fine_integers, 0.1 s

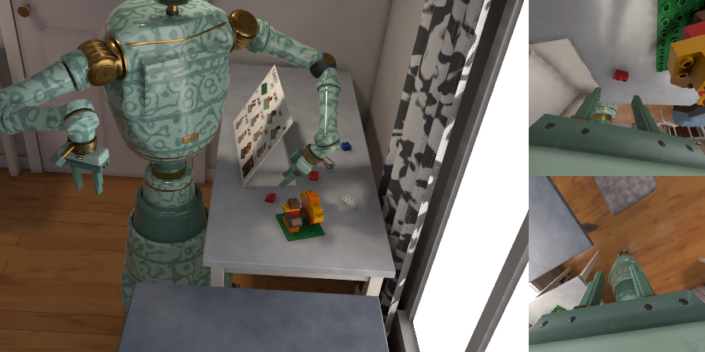R 303 -399 310, 0 0 -100, -81 -59 0, 45. L 335 256 90, -39 -42 -82, 64 -77 9, 54. Base. Camera 1481 -813 1265, -61 52 -60, 60 79 7
30261,-39911,31032,28008,-14211,-20,4548,33463,25583,8991,26015,8998,-7692,5448,0,0,0

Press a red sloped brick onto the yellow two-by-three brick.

30278,-39932,31006,28010,-14214,-20,4548,32443,23630,7710,26010,8993,-7709,5448,7,-1,-3
